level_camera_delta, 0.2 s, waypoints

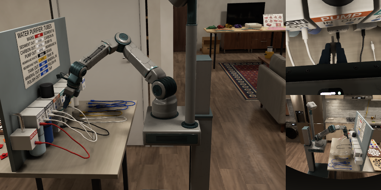R -445 569 1485, -42 91 5, 10 0 99, 13. Base. Camera 768, -1 33 94, 100 4 0

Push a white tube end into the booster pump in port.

R494501496500500500487 B500500500
